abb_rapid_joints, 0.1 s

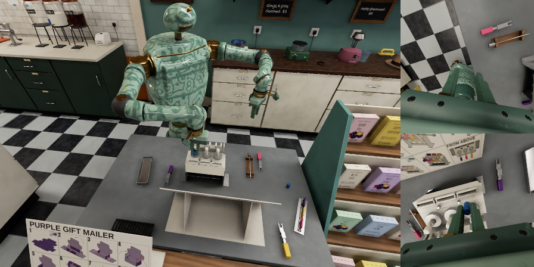R joints 88 42 -88 93 -129 107 64, 502 -223 210, -2 0 -100, -73 -68 1, 15. L joints 91 41 -89 97 122 -109 -74, 492 199 237, 0 0 -100, 25 -97 0, 34. Torso joints 385. Base. Camera 1006 -582 858, -60 46 -66, 61 80 1
T_ROB_R: MoveAbsJ [87.7,41.8,-88.0,92.9,-128.9,106.8,63.9], vmax, fine, tool0;
T_ROB_R: g_MoveTo 14.6;
T_ROB_L: MoveAbsJ [91.4,40.5,-88.5,96.5,122.4,-108.6,-74.5], vmax, fine, tool0;
T_ROB_L: g_MoveTo 34.0;
Set_torso [384.9];
Set_base [0.0,0.0,0.0];

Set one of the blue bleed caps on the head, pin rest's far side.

T_ROB_R: MoveAbsJ [87.2,38.1,-88.2,88.6,-129.1,105.5,62.7], vmax, fine, tool0;
T_ROB_R: g_MoveTo 8.2;
T_ROB_L: MoveAbsJ [91.4,40.5,-88.5,96.6,122.4,-108.6,-74.4], vmax, fine, tool0;
Set_base [0.1,-0.1,0.0];
